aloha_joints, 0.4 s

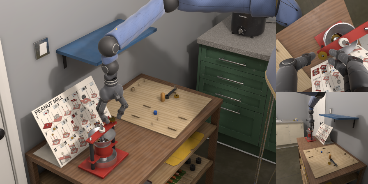R joints 85 28 -101 82 -77 -3 122, 854 -149 1014, 0 0 -100, 93 38 0, 40, tips 0 -32 176, 15 31 178, -15 30 178. Torso joints 921. Base. Camera 714 1522 2129, 1 -86 -51, -100 0 -1
[1.487, 0.485, -1.755, 1.430, -1.338, -0.050, 2.129, 0.26, 0.000, -0.032, 0.176, 0.015, 0.031, 0.178, -0.015, 0.030, 0.178, 0.921, 0.000, 0.000, 0.000]

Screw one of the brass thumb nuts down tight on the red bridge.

[1.542, 0.475, -1.851, 1.435, -1.275, 0.010, 1.359, 0.23, 0.000, -0.029, 0.177, 0.015, 0.028, 0.178, -0.015, 0.028, 0.178, 0.921, 0.000, 0.000, 0.000]
